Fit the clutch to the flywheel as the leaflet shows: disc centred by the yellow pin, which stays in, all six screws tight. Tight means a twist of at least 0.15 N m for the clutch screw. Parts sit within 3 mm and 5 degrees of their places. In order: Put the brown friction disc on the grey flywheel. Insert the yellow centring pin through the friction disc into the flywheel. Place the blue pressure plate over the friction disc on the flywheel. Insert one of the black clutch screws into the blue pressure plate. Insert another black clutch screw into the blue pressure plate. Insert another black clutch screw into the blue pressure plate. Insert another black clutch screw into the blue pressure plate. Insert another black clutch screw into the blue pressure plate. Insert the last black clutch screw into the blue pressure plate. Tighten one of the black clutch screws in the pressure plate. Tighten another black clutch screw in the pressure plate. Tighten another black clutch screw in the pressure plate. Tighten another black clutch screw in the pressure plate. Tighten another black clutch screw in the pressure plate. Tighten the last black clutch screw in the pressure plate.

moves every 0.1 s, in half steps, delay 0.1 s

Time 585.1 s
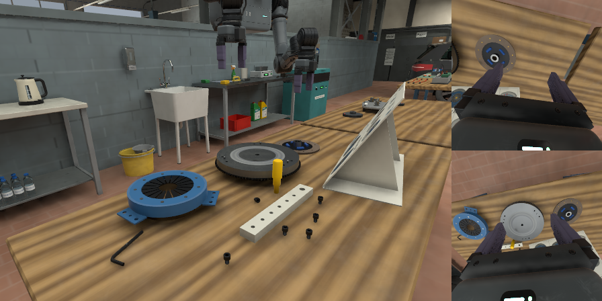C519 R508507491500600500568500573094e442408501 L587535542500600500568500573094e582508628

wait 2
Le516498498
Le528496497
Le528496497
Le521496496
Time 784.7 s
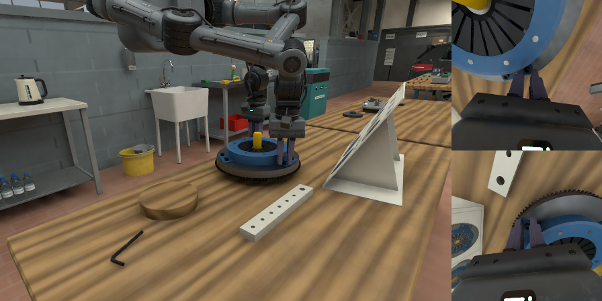C519 R544573428500600500400500507017e475483435 L529573484500600500425500566016e569461530

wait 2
R500490500 L503490499
R497478497 L504476502
R491464485e483478469 L505460513
R479452474e475466452 L507446529
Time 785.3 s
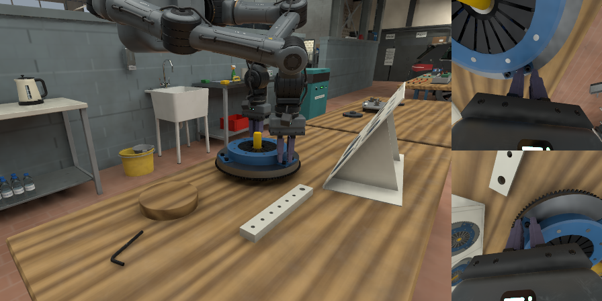C519 R544570428500600500400500507017e474482433 L529570485500600500425500566016e569459530

R464444456e459456437 L516436550
R451444442e447450430 L522434566
R439450428e444438428 L523440573
R434456424e439432435 L521452568
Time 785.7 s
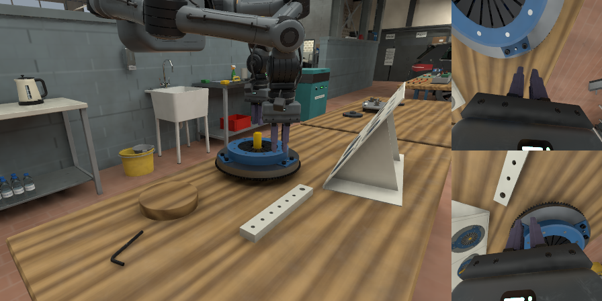C519 R536559419500600500400501507017e466473420 L533557495500600500425500566016e575450542

R438462430e444436448 L516468550
R447470441e453442463 L509482530
R462480456e468458478 L505492515
R479486472e483474488
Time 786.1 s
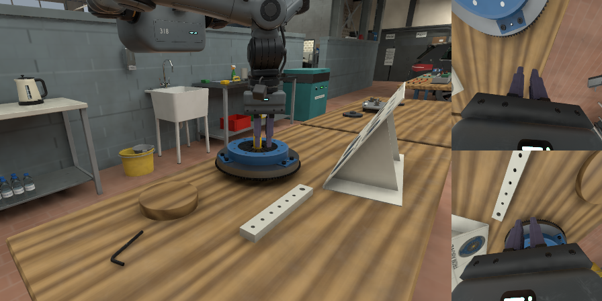C519 R523551404500600500400500507017e454459408 L536549506500600500425500566016e578444555

R491494490e493488495
R497498497e496496500
Re502496501
hold
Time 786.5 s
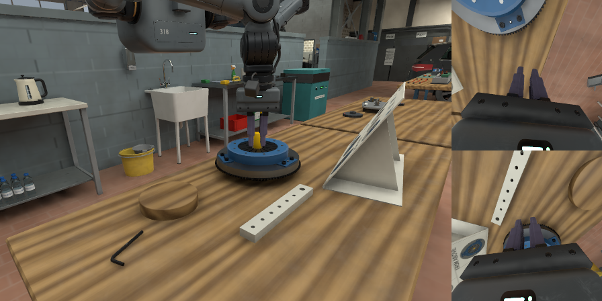C519 R520549400500600500400500507017e451455406 L536549507500600500425500566016e578444556

hold
hold
R500500500
hold
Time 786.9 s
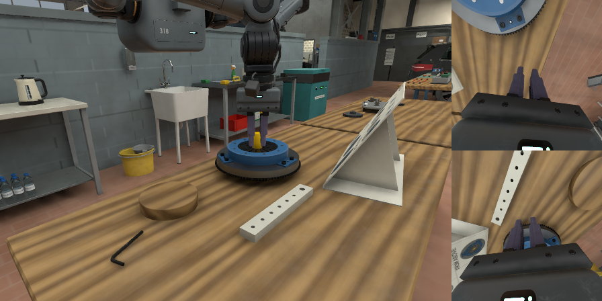C519 R520549400500600500400500507017e451455407 L536549507500600500425500566016e578444556

hold
hold
hold
hold
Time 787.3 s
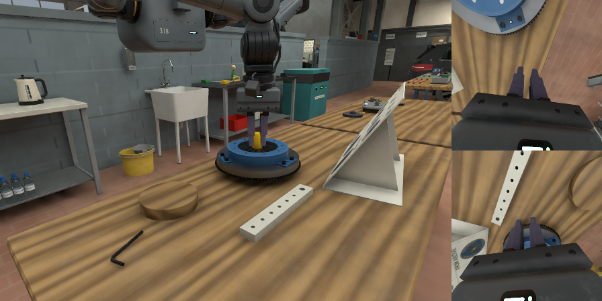C519 R520549400500600500400500507017e451455407 L536549507500600500425500566016e578444556

hold
hold
hold
hold
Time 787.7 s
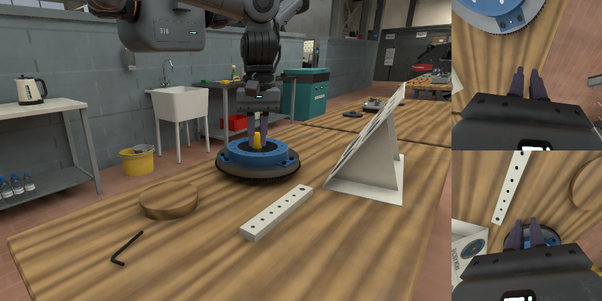C519 R520549400500600500400500507017e451455407 L536549507500600500425500566016e578444556

done
